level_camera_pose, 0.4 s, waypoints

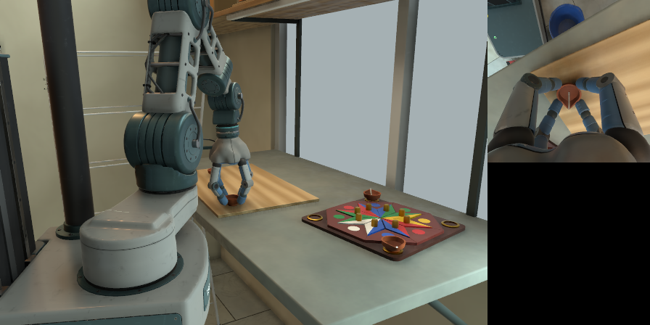R -35 333 1006, 5 100 -1, 71 -3 71, 43, tips 0 -30 158, 31 0 158, 0 31 158, -30 0 158. Base. Camera 368, 0 23 97, 100 2 0
R491583502505600499571497571043t500500500i500500500m500500500r500500500 B500500500

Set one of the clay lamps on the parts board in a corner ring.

R491582502505600499571497571026t500506497i493500497m500491496r508500496
